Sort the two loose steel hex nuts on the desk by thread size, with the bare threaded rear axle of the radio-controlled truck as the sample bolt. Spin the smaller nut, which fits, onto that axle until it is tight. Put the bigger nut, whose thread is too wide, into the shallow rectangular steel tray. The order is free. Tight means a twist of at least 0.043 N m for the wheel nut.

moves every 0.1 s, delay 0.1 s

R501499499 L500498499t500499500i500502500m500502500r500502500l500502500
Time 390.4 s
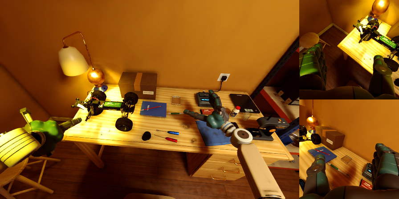C545 R578641375461513591587473541156t500404681i543593684m514593684r486593684l457593684e593622234 L390628322466573559583493555156t500597680i543407683m514407683r486407683l457407683e364584216

Lt500504496i500501499m500501499r500501499l500501499
Lt500489504i500509503m500509503r500509503l500509503
R500498499 Lt500466510i500511503m500511503r500511503l500511503
Lt500466509i500511503m500511503r500511503l500511503
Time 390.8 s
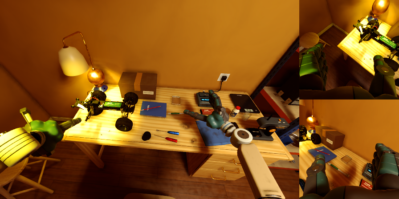C545 R578642375461513591587473541156t500404681i543593684m514593684r486593684l457593684e593622234 L390628322466574559583493555155t500593681i543412685m514412685r486412685l457412685e364583217

Lt500466507i500508501m500508501r500508501l500508501
Lt500465503i500507501m500507501r500507501l500507501
Lt500465500i500507500m500507500r500507500l500507500
Lt500466498i500507500m500507500r500507500l500507500
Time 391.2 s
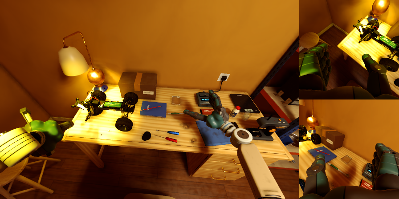C545 R578641375461513591587473541156t500404681i543593684m514593684r486593684l457593684e593622234 L390628322466574559583493555105t500554690i543423687m514423687r486423687l457423687e364583217

Lt500466495i500506500m500506500r500506500l500506500
Lt500468492i500507500m500507500r500507500l500507500
Lt500475492i500507500m500507500r500507500l500507500
Lt500481491i500507499m500507499r500507499l500507499
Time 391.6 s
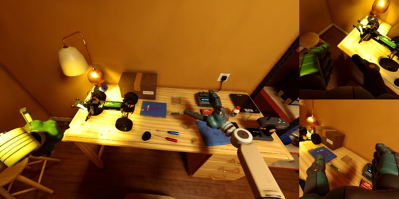C545 R578641375461513591587473541156t500404681i543593684m514593684r486593684l457593684e593622234 L390628322466574559583493555061t500518685i543431687m514431687r486431687l457431687e364583217

Lt500486491i500506499m500506499r500506499l500506499
Lt500488491i500506499m500506499r500506499l500506499
L501498498t500490491i500506499m500506499r500506499l500506499
L501497497i500506499m500506499r500506499l500506499
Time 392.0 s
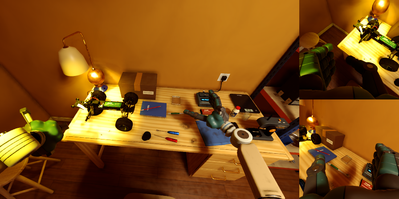C545 R578641375461513591587473541156t500404681i543593684m514593684r486593684l457593684e593622234 L390628322466574559583493555036t500501676i543439686m514439686r486439686l457439686e364583217

L501496497i500506498m500506498r500506498l500506498
L501497498i500506498m500506498r500506498l500506498
Li500504499m500504499r500504499l500504499
Lt500499499
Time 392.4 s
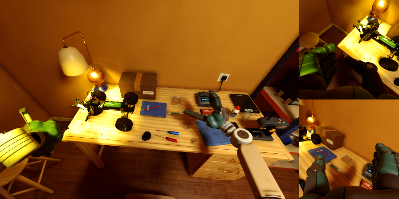C545 R578641375461513591587473541156t500404681i543593684m514593684r486593684l457593684e593622234 L390627322466574559583493555024t500496671i543447684m514447684r486447684l457447684e363583217

R501498499
L500500499
Re502504501 L500503499e502508501
R501498499e503509500 L501507499e500511502
Re504512500 L501510499e500514503
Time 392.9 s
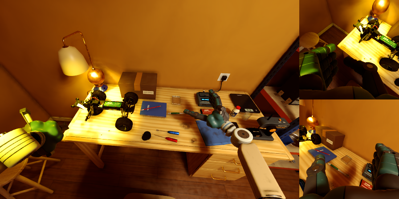C545 R578640375461513591587472541156t500404681i543593684m514593684r486593684l457593684e593621234 L390628322466573559583494555023t500496670i543448684m514448684r486448684l457448684e364583216

Re505513500 L501512499e500516502
Re506515500 L500515498e500518502
Re507516500 L500516498e500519502
Re507516500 L501517499e500520502
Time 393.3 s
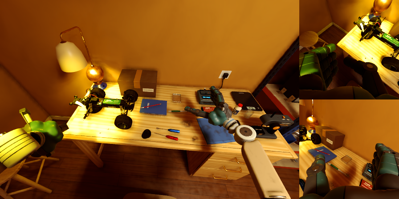C545 R578633375461514591587473541156t500404681i543593684m514593684r486593684l457593684e595620233 L390628322466573559583494556022t500496670i543448684m514448684r486448684l457448684e363582216

R501498499e507517501 L501518499e500521502
Re507516501 L501517499e500520503
R501498499e507514502 L501515499e500518502
Re505512502 L500513499e500516502
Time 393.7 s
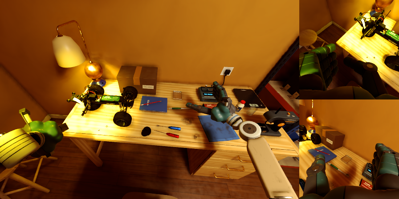C545 R578624374461513591587473541156t500404681i543593684m514593684r486593684l457593684e598618232 L390627321466573559583493555022t500496670i543448684m514448684r486448684l457448684e363582216

R501499499e504510502 L500511499e500513502
Re503508502 L500508498e500511502
R500499499 L501504498e500508502
Le501505502
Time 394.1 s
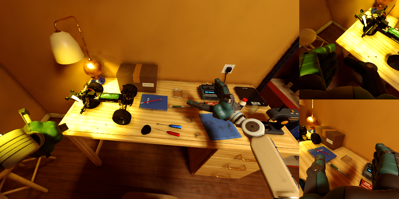C545 R578619374461513591587473541156t500404681i543593684m514593684r486593684l457593684e601618232 L390627321466573559583493556022t500496670i543448684m514448684r486448684l457448684e363581216

hold
L500498499
hold
hold
L499505504499504501500
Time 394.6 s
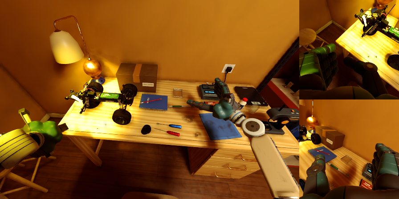C545 R578619374461513591587473541156t500404681i543593684m514593684r486593684l457593684e601618232 L390627321466573559583493555022t500496670i543448684m514448684r486448684l457448684e362581216

L499513509498508502500
L499518513497511503500
L499521515496514504500
L500523515496516505500
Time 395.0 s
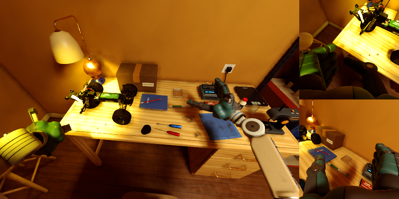C545 R578619374461513591587473541156t500404681i543593684m514593684r486593684l457593684e601618232 L389634326471575560590499544022t500496670i543448684m514448684r486448684l457448684e365585216

L502523514496516505500
L504521511496516505500
L505518509496517506500
L507516507496517507500
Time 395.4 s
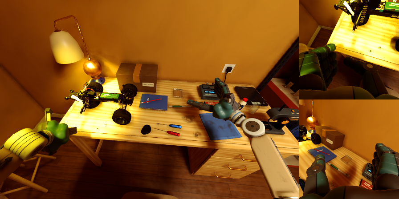C545 R578619374461513591587473541156t500404681i543593684m514593684r486593684l457593684e601618232 L390645332480577561598509520022t500496670i543448684m514448684r486448684l457448684e370593216

L509514505495516507500
L511511504495515507500
L512509503495515507500
L512508501494515507500
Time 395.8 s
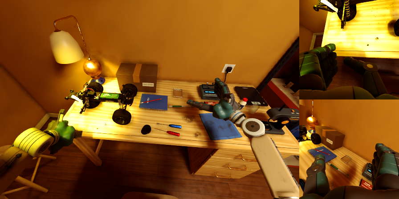C545 R578619374461513591587473541156t500404681i543593684m514593684r486593684l457593684e601618232 L394651335487580559598520495022t500496670i543448684m514448684r486448684l457448684e376600218

L512506502494515508500
L512505502494514508500
L513505503494514509500
L512505504494514509500
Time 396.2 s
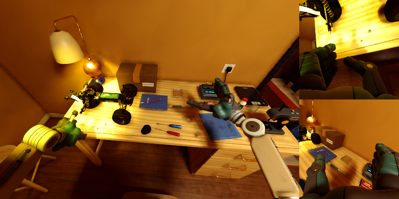C545 R578619374461513591587473541156t500404681i543593684m514593684r486593684l457593684e601618232 L400655336489584554591531471022t500496670i543448684m514448684r486448684l457448684e381606221

L511504506494514509500
L510505507494514510500
L510506508493514510500
L511507509493513510500
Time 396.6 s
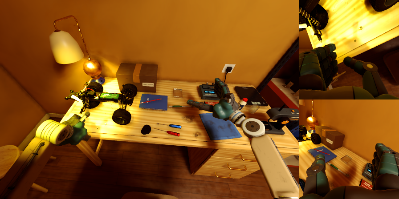C545 R578619374461513591587473541156t500404681i543593684m514593684r486593684l457593684e601618232 L404658339488587548576539449022t500496670i543448684m514448684r486448684l457448684e390614227

L512507511493513510500
L514508511493512509500
L515508511493512509500
L514506509493511508500
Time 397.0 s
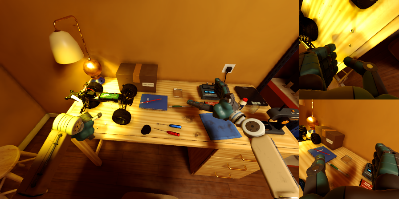C545 R578619374461513591587473541156t500404681i543593684m514593684r486593684l457593684e601618232 L410662344484590541558542430022t500496670i543448684m514448684r486448684l457448684e403621237

L513504507494508506500
L510503505496506504500
L507502503497504503500
L503500501499502501500
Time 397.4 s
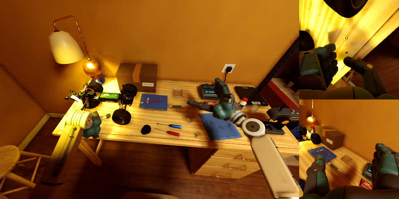C545 R578619374461513591587473541156t500404681i543593684m514593684r486593684l457593684e601618231 L415665347481592535546540421022t500496670i543448684m514448684r486448684l457448684e413625244

hold
hold
L500498499500500500500
hold
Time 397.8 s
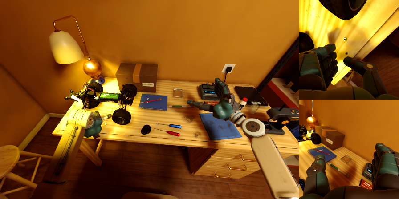C545 R578619374461513591587473541156t500404681i543593684m514593684r486593684l457593684e601618231 L415665347481592535544540420022t500496670i543448684m514448684r486448684l457448684e415625245

L499500499
L496507499
L493512499
L495509499
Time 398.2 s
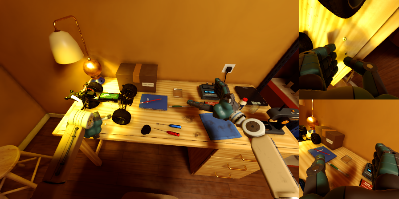C545 R578619374461513591587473541156t500404681i543593684m514593684r486593684l457593684e601618231 L414668347481592535544540420022t500496670i543448684m514448684r486448684l457448684e415625245

hold
hold
hold
L500499499
L500501499
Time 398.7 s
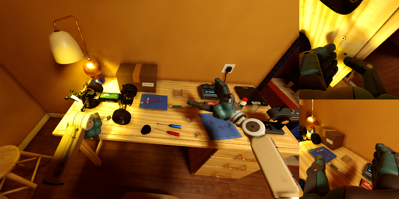C545 R578619374461513591587473541156t500404681i543593684m514593684r486593684l457593684e601618231 L414669347481592535544540420022t500496670i543448684m514448684r486448684l457448684e414625244

L500502499
L499502499
L499502499
L500502499
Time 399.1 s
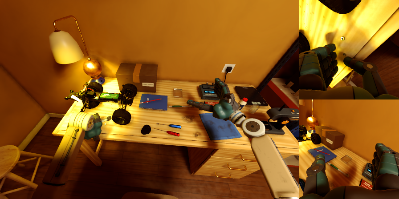C545 R578619374461513591587473541156t500404681i543593684m514593684r486593684l457593684e601618231 L414671347481592535544540420022t500496670i543448684m514448684r486448684l457448684e415625243

L500502499
L500502499
L500498499t500499500
hold
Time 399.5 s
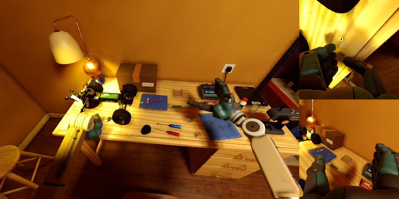C545 R578619374461513591587473541156t500404681i543593684m514593684r486593684l457593684e601618232 L414672347481592535544540420021t500495670i543448684m514448684r486448684l457448684e415625243

L499498500
hold
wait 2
L500498500
L500498502
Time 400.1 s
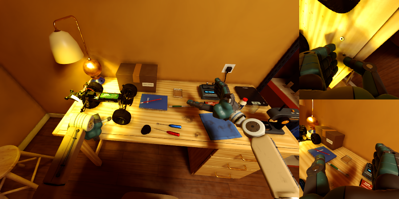C545 R578619374461513591587473541156t500404681i543593684m514593684r486593684l457593684e601618231 L414671347481592535544540420021t500495670i543448684m514448684r486448684l457448684e415625243

L500499502
L500500501
hold
Lt500501500
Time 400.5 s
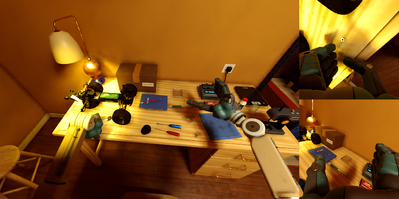C545 R578619374461513591587473541156t500404681i543593684m514593684r486593684l457593684e601618231 L414671348481592535544540420022t500495670i543448684m514448684r486448684l457448684e415625244

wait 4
L499499500
hold
hold
hold
Li500510500m500510500r500510500l500510500
Lt500500501
Li500510500m500510500r500510500l500510500
hold
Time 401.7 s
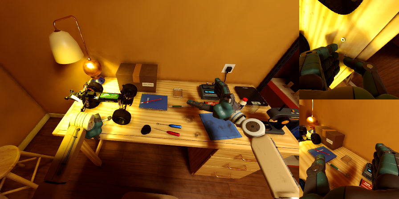C545 R578619374461513591587473541156t500404681i543593684m514593684r486593684l457593684e601618231 L414671348481592535544540420014t500495670i543456684m514456684r486456684l457456684e415625244

hold
hold
Lt500501500
Lt500501499
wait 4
Lt500500501
hold
hold
Li500501501m500501501r500501501l500501501
Lt500499501
Li500501501m500501501r500501501l500501501
Li500502500m500502500r500502500l500502500
Li500503500m500503500r500503500l500503500
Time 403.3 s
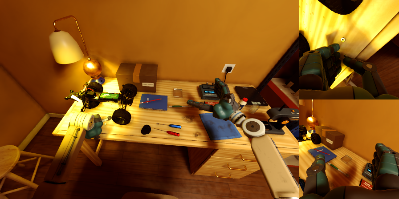C545 R578619374461513591587473541156t500404681i543593684m514593684r486593684l457593684e601618231 L414671348481592535544540420009t500495671i543460685m514460685r486460685l457460685e415625244

Lt500501499i500503500m500503500r500503500l500503500
Lt500502500i500503500m500503500r500503500l500503500
Lt500502500i500503500m500503500r500503500l500503500
Lt500502500i500503500m500503500r500503500l500503500
Li500503500m500503500r500503500l500503500
Li500503500m500503500r500503500l500503500
Li500503500m500503500r500503500l500503500
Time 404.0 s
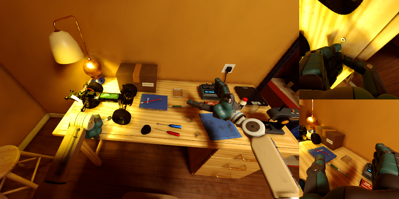C545 R578619374461513591587473541156t500404681i543593684m514593684r486593684l457593684e601618231 L414671348481592535544540420003t500496670i543467685m514467685r486467685l457467685e415625244

Li500503500m500503500r500503500l500503500
Lt500500501i500503500m500503500r500503500l500503500
Lt500499501i500503500m500503500r500503500l500503500
Li500503500m500503500r500503500l500503500
Lt500498500i500503499m500503499r500503499l500503499
Lt500499500i500504499m500504499r500504499l500504499
hold
Lt500501500
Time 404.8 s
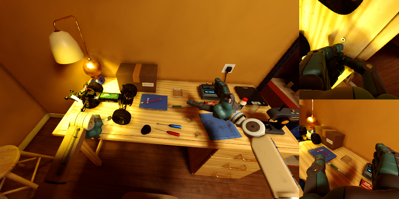C545 R578619374461513591587473541156t500404681i543593684m514593684r486593684l457593684e601618231 L414671348480592535544540420000t500495670i543472684m514472684r486472684l457472684e415625244

hold
Li500502500m500502500r500502500l500502500
hold
hold
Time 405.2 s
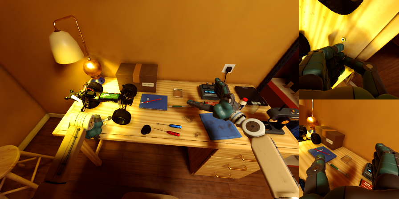C545 R578619374461513591587473541156t500404681i543593684m514593684r486593684l457593684e601618232 L414671348480592535544540420000t500495670i543473684m514473684r486473684l457473684e415625244

Li500502500m500502500r500502500l500502500
L500501498500500500500
L500501498501500501500i500502500m500502500r500502500l500502500
Lt500499499i500503500m500503500r500503500l500503500
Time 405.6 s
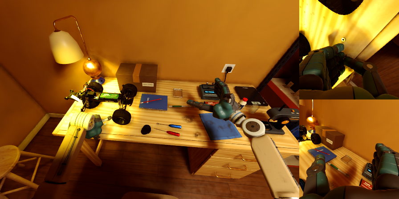C545 R578619374461513591587473541156t500404681i543593684m514593684r486593684l457593684e601618232 L414671348480591535544541420000t500496671i543474684m514474684r486474684l457474684e416625244

Li500503499m500503499l500503499
L500500499499500500500i500504499m500504499r500504499l500504499
Li500504499m500504499r500504499l500504499
hold
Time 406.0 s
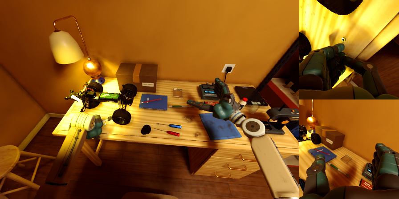C545 R578619374461513591587473541156t500404681i543593684m514593684r486593684l457593684e601618232 L414671348479591536543542420000t500495670i543475684m514475684r486475684l457475684e417625244

Li500504499m500504499r500504499l500504499
Lt500499499
L499501498
hold
